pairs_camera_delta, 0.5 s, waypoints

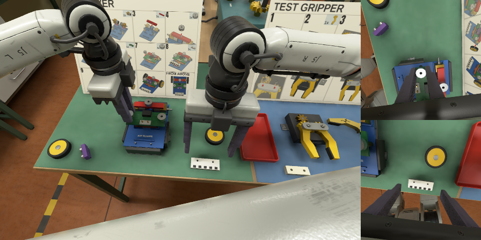R 72 73 421, -2 69 72, 100 8 -5, 98. L -148 -18 478, 0 56 83, 5 -83 56, 23. Base. Head -11 56. Camera 468, 0 -56 -83

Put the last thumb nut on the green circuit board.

R: position x=-1 y=-1 z=+0 | L: position x=+0 y=-1 z=+2 rotation rx=-0.1 ry=+33.8 rz=+50.1 grip=-23 | base forward=+0 left=+0 turn_left=+0.0
